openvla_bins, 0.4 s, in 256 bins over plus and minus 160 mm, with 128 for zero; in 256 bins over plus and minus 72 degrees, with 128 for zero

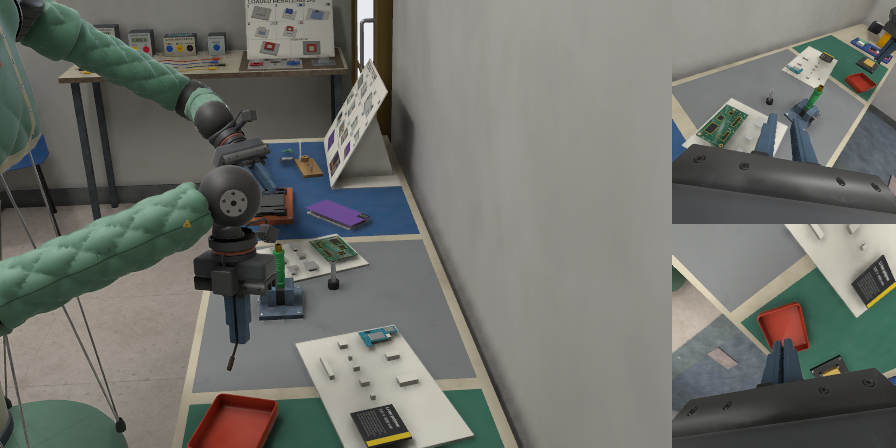R -142 162 1083, 3 96 27, 95 5 -30, 3. L -147 -73 1526, 57 73 -38, -75 28 -60, 20. Base. Camera 743, -2 -91 -42

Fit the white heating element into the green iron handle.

127 171 125 104 117 135 1 129 96 199 129 117 126 46 128 128 128
